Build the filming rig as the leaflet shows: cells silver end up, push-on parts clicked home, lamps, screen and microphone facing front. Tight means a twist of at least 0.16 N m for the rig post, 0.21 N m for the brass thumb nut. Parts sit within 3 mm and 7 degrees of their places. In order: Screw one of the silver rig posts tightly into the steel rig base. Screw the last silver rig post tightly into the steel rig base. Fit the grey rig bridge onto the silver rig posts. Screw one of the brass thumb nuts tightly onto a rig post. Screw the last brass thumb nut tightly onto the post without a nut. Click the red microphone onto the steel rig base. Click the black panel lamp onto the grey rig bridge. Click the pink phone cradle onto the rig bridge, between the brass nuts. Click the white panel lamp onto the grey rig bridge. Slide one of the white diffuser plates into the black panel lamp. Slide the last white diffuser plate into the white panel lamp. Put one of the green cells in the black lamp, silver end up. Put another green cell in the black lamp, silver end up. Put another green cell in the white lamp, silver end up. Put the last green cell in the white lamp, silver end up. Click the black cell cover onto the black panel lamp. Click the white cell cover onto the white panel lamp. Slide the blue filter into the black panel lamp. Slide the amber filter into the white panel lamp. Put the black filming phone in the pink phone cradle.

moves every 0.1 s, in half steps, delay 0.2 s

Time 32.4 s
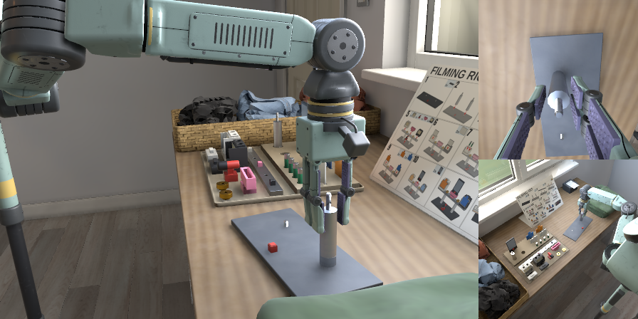C517 R535570403500600500418500443033e446500389

R500502500500390500500
R500500500500390500500
R500500500500388500500
R500500500500390500500
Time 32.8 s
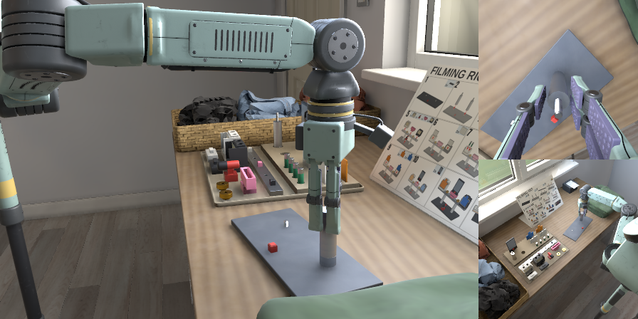C517 R535570403500600500476500403033e446504388

R500500500500390500500
R500500500500392500500
R500500500500392500500
R500500500500388500500
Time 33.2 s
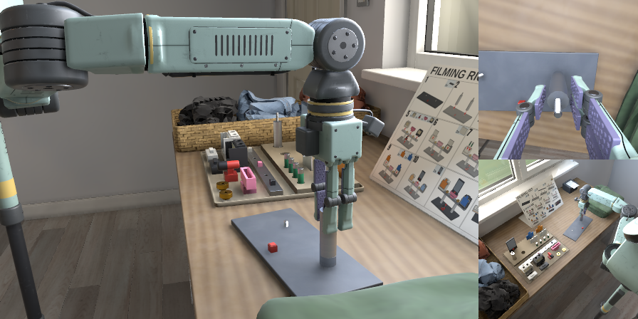C517 R535570403500600500553500415033e446507387

R500500500500390500500
R500500500500390500500
R500500500500390500500
R500500500500390500500
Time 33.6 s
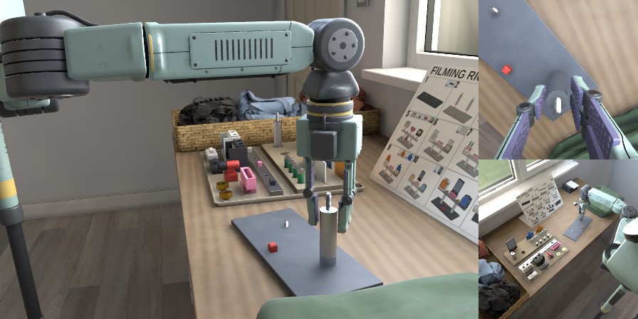C517 R535570404500600500598500482033e446509387

R500500500500390500500
R500500500500388500500
R500502500500388500500
R500502500500392500500
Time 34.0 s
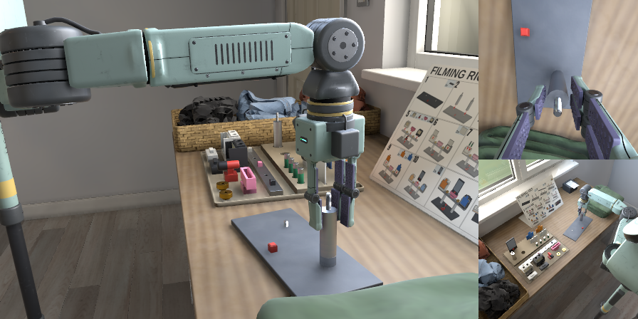C517 R535570403500600500574500568033e446512386

R500500500500398500500
R500498500500436500500
R500500500
R500500500500496500500
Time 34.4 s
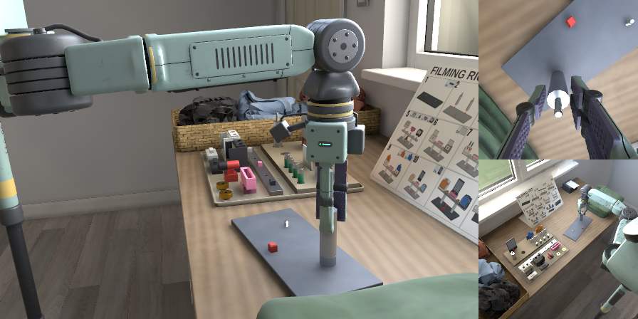C517 R535570403500600501515499599033e446513386

hold
R500500500
R500500500500504500481
R500500500500518500500
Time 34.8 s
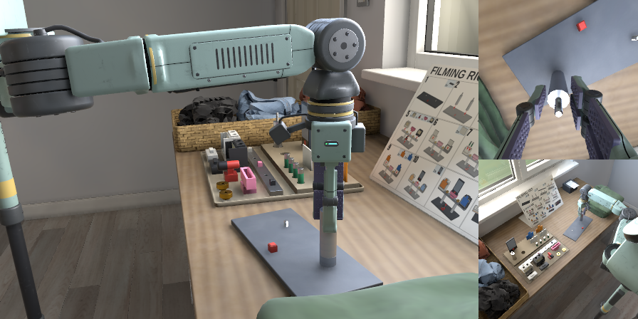C517 R535570403500600501513499599033e446513386

R500500500500536500500
R500500500500568500500
R500500500500596500500
R501500502500606500500
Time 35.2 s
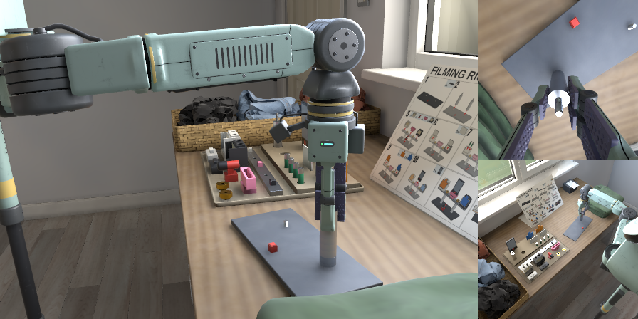C517 R535570403500600500541500591025e446512386

R501500502500612500500
R501500502500612500500
R501500502500612500500
R501500502500608500500
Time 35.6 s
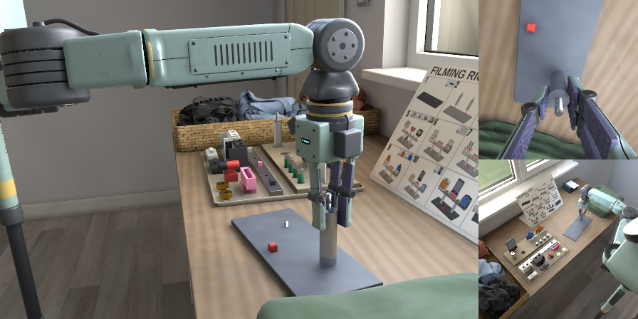C517 R535570403500600500595500532024e446510386

R501500502501610502500
R503500501501610502500
R503500501500610500500
R503500501500612500500
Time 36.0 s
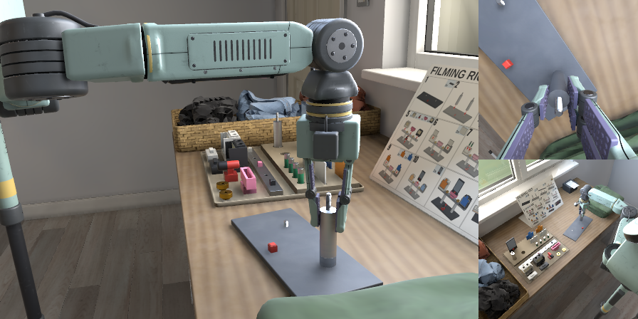C517 R535570403500600500588500453024e446508387

R503500501500610500500
R503502501500612500500e505494504
R503502501500610500500
R503502501500612500500
